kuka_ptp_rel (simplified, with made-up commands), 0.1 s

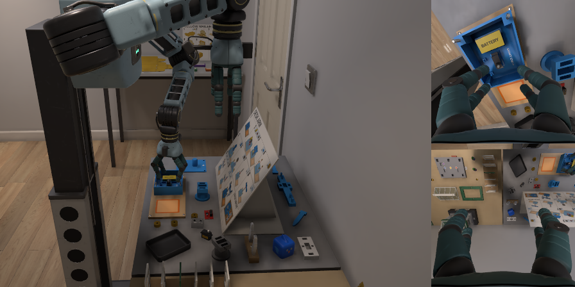R joints 1 97 19 127 -73 101 130, 343 -337 1291, 0 0 -100, 0 100 0, 112, tips 19 -66 131, 19 66 131, -19 66 131, -19 -66 131. L joints 47 28 -116 111 -144 68 81, 196 65 876, -3 -2 -100, 93 -36 -2, 44, tips 19 31 131, 19 -30 131, -19 -31 131, -19 39 130. Torso joints 918. Base. Camera 262 -1145 1572, 7 90 -43, 100 -7 2

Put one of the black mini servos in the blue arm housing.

R: PTP_REL {A1 0.03, A2 -0.05, A3 0.00, A4 0.02, A5 -0.01, A6 0.04, A7 0.02}
L: PTP_REL {A1 2.59, A2 -1.93, A3 -1.03, A4 -0.95, A5 3.39, A6 -1.01, A7 -9.90}
L: GRIP(44.9)
L: SET_middle({middle_x 0.0, middle_y 1.3, middle_z 0.0})
L: SET_ring({ring_x 0.0, ring_y -4.3, ring_z 0.2})
